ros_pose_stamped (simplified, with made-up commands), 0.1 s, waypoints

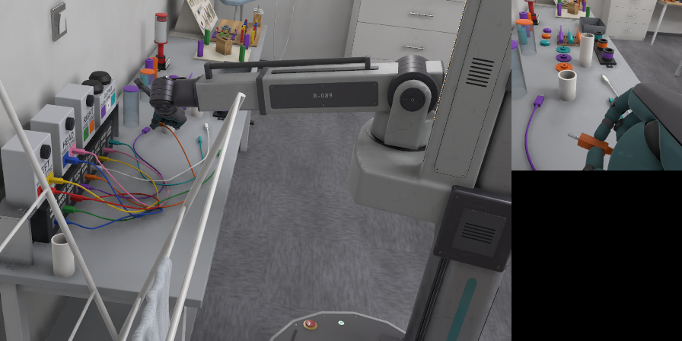R 729 -85 123, 47 -14 -87, -28 -96 1, 0, tips 17 36 104, 20 57 103, 7 32 70, -8 29 64, -17 31 56. Base. Camera 52 1366 874, 22 -85 -48, -95 -30 10
pose: {position: {x: 0.7291, y: -0.0848, z: 0.1233}, orientation: {x: 0.957, y: -0.136, z: 0.252, w: 0.039}}
gripper: {position: 0.0000}
thumb: {thumb_x: 0.0173, thumb_y: 0.0365, thumb_z: 0.1044}
index: {index_x: 0.0201, index_y: 0.0575, index_z: 0.1034}
middle: {middle_x: 0.0070, middle_y: 0.0325, middle_z: 0.0698}
ring: {ring_x: -0.0078, ring_y: 0.0289, ring_z: 0.0642}
little: {little_x: -0.0171, little_y: 0.0313, little_z: 0.0563}
base: {forward: 0.0000, left: 0.0000, turn_left: 0.000}

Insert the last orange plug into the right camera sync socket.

pose: {position: {x: 0.7281, y: -0.0607, z: 0.1421}, orientation: {x: 0.963, y: -0.090, z: 0.254, w: 0.027}}
thumb: {thumb_x: 0.0173, thumb_y: 0.0435, thumb_z: 0.0994}
index: {index_x: 0.0211, index_y: 0.0485, index_z: 0.0979}
middle: {middle_x: 0.0070, middle_y: 0.0325, middle_z: 0.0696}
ring: {ring_x: -0.0080, ring_y: 0.0291, ring_z: 0.0632}
little: {little_x: -0.0164, little_y: 0.0304, little_z: 0.0577}
base: {forward: 0.0000, left: 0.0001, turn_left: 0.000}
